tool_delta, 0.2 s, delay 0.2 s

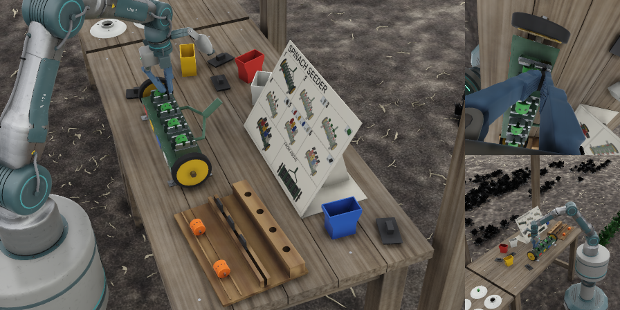R -247 1077 1593, 2 100 1, 95 -2 32, 4. Base. Camera 1196, -3 64 76, 100 5 0

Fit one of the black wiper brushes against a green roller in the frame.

R500500500500500500515 B500500500
